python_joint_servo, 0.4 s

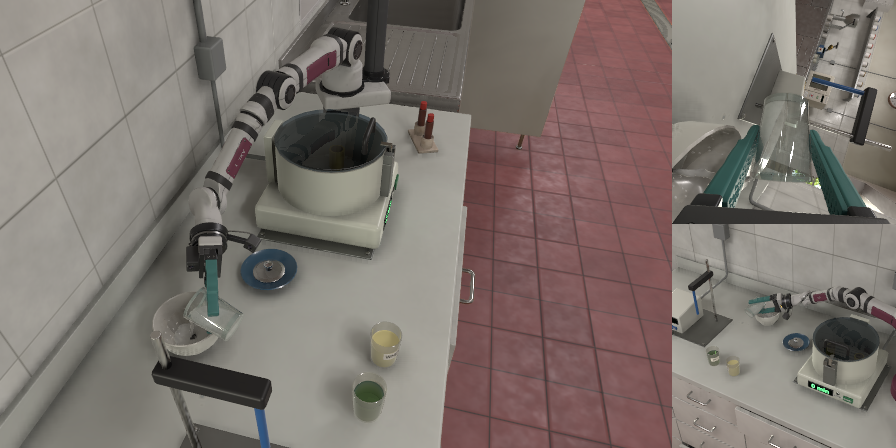R joints 43 82 40 96 47 -56, 641 -394 1002, 97 -7 -23, 24 15 96, 55. Camera 1198 -336 1679, -72 20 -66, 25 97 1
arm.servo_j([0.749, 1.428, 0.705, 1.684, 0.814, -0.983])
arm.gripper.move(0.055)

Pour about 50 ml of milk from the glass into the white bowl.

arm.servo_j([0.751, 1.438, 0.717, 1.768, 0.836, -1.013])
arm.gripper.move(0.046)
